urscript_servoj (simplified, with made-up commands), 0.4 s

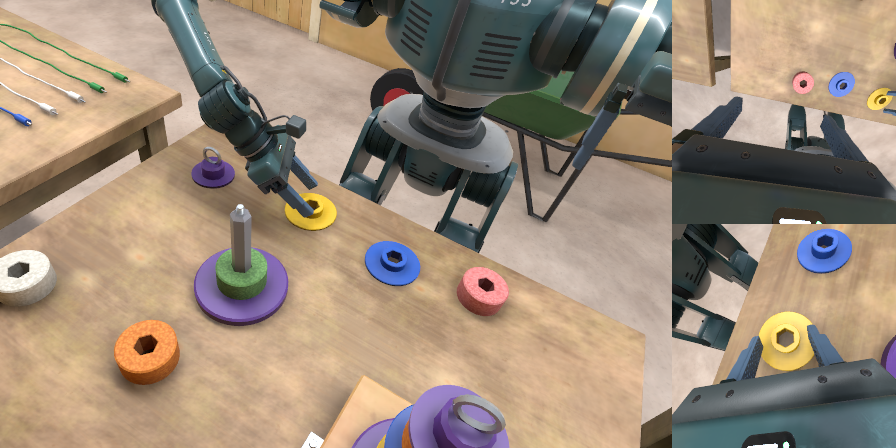R joints 85 59 -114 119 -61 49 -79, 299 -127 39, -30 60 -74, 90 45 -1, 63. L joints -10 119 36 127 -53 91 -131, 303 280 303, 0 0 -100, 0 -100 0, 110. Torso joints 385. Base. Camera 814 147 567, -65 -27 -71, -50 86 14
right: servoj([1.4869, 1.0382, -1.9930, 2.0699, -1.0585, 0.8533, -1.3795])
right: rq_move(109)
left: servoj([-0.1712, 2.0749, 0.6310, 2.2122, -0.9225, 1.5834, -2.2898])
left: rq_move(0)
set_torso([0.385])
set_base([0.000, 0.000, 0.0000])

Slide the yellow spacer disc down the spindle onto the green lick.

right: servoj([1.4533, 1.0108, -2.0106, 2.0650, -1.0991, 0.8011, -1.3603])
right: rq_move(216)
set_base([0.000, 0.000, -0.0001])
